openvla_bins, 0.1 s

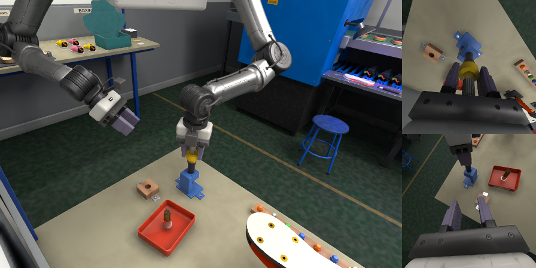R -209 -26 693, 70 64 32, -12 55 -83, 36. L -25 55 719, -9 82 56, 98 18 -12, 38. Base. Camera 1430, 8 -82 -56

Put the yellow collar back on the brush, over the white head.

128 128 128 128 128 128 96 128 128 128 125 162 151 88 128 128 128
